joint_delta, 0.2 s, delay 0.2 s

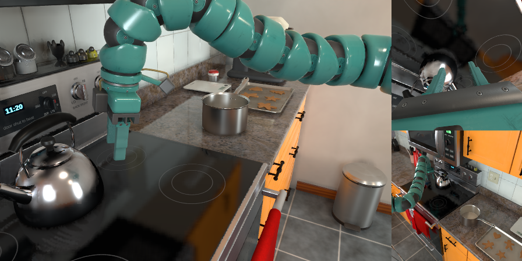R joints 77 31 -37 8 0 -37 -11, 706 -412 189, 17 -6 -98, -14 99 -8, 55. Torso joints 727. Camera 712 107 459, -28 -86 -43, -95 31 0

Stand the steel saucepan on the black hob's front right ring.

R421412499551172502309500 T501
